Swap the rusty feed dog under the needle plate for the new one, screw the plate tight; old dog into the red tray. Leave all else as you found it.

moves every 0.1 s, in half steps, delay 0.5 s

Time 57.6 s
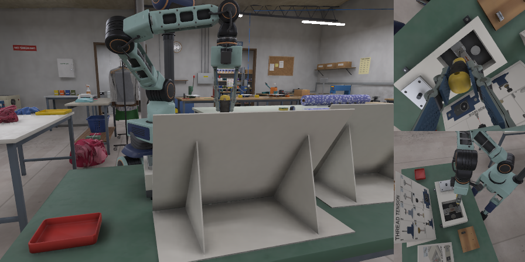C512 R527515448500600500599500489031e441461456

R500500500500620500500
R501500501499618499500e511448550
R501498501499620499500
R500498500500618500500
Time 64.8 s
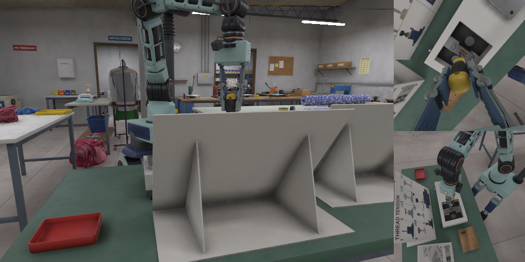C512 R530514435500600500414500552031e459429485

R502500487499580501500
R500500494500548500500
hold
hold
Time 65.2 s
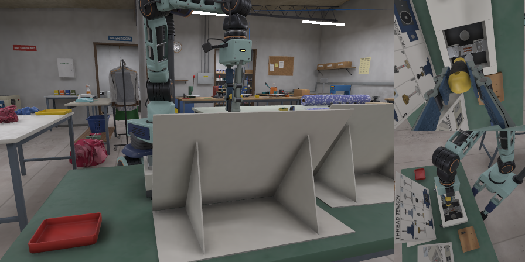C512 R531514431500600500491500600031e466428487

R500500500500500500500
hold
hold
R501504501
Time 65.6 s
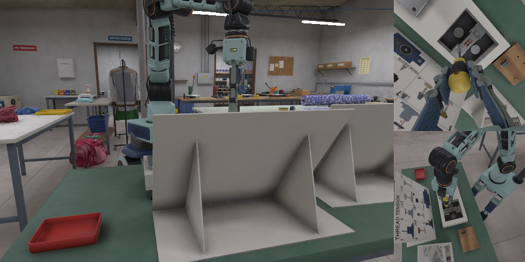C512 R532514429500600500529500596031e468428488

R501508501
R501512501
R500514500500492500500
R500510500500452500500
R503506500500406500500e484510480
R501506499501384501500
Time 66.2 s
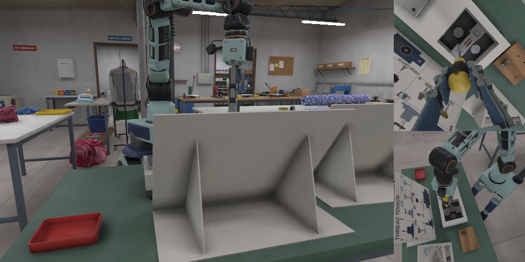C512 R532515430500600500529500596031e468428488

R499506499503382500500
R499504501501380499500e472516474
R499504501501378499500
R500504500503380500500
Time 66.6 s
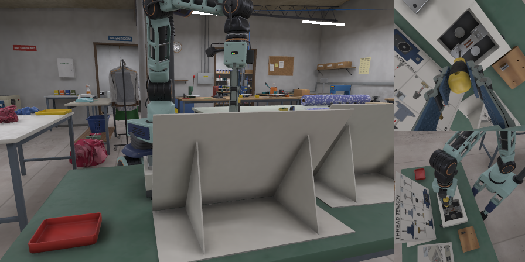C512 R532516430500600500505500600031e467429486

R500504500503378500500e473524465
R500504500500380500500
R497504500501378499500e471530464
R499504499501380499500
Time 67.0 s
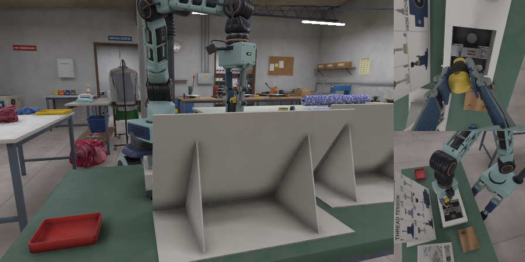C512 R532517430500600500434500575031e463431482

R499504499501378499500e474536461
R500504500500378500500
R500504500500380500500e478542460
R499504499501380499500
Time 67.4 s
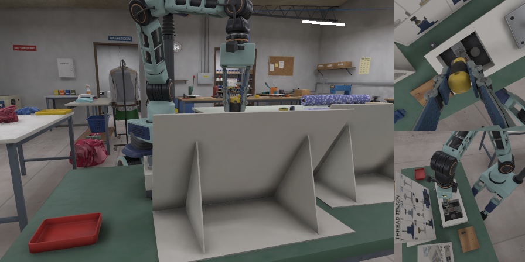C512 R532517430500600500401500484031e457437474

R499504496501380499500
R500504497501380499500e485544464
R501504499500380500500
R500504497500378500500e490548466
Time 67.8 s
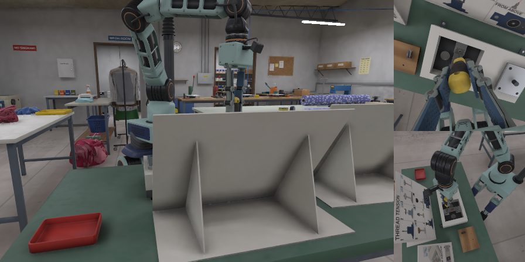C512 R532517430500600500442500419031e453442469

R500504497501380499500
R500504497501378499500
R501502499501386499500e496540476
R500494500499430499500
